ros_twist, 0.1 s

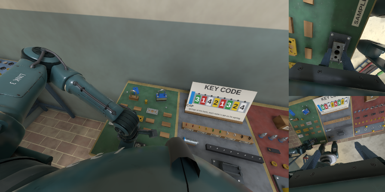R 336 -245 1371, 0 0 -100, 0 -100 0, 110. L 260 112 895, 1 0 -100, -100 0 -1, 33. Base. Head 14 48. Camera 106 19 1410, 65 16 -74, 24 -97 0

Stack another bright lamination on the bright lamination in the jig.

right_twist: {linear: {x: 0.000, y: 0.000, z: 0.000}, angular: {x: 0.00, y: 0.00, z: 0.00}}
right_gripper: {position: 0.110}
left_twist: {linear: {x: 0.000, y: 0.000, z: 0.000}, angular: {x: 0.00, y: 0.00, z: 0.00}}
left_gripper: {position: 0.046}
cmd_vel: {linear: {x: 0.000, y: 0.000}, angular: {z: 0.00}}
head: {pan: 0.00, tilt: 0.00}
